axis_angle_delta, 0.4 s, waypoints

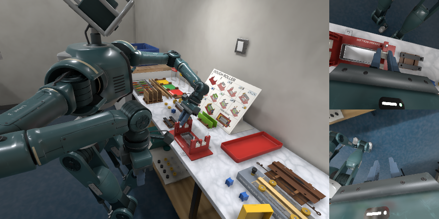R 269 -346 174, 1 1 -100, 50 -86 -1, 27. L 391 109 90, -43 -25 -87, -51 86 0, 18. Base. Camera 363 -700 597, -7 88 -48, 99 10 4

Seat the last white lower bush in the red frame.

right position: 0.0 0.0 0.0
left position: 0.0 0.0 -2.4; rotation: -0.65 0.73 0.22 0.2; gripper: 0.0
base: 0.0 0.0 0.0
